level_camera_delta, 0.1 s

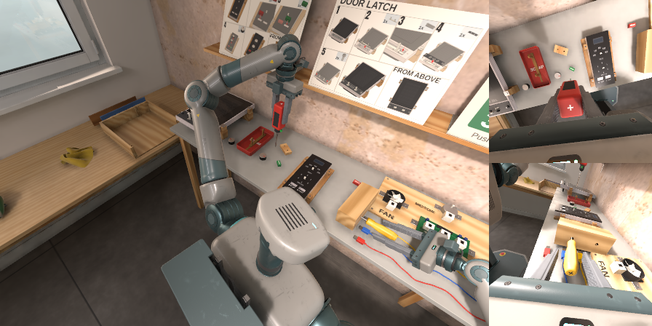R 496 752 381, -55 45 70, 73 -15 67, 60. L 140 522 745, 0 100 0, 68 0 -73, 42. Base. Camera 1654, 0 72 69, 100 0 0

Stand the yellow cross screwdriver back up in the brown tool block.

R497502504500500500500 L500499500500500500490 B500500500
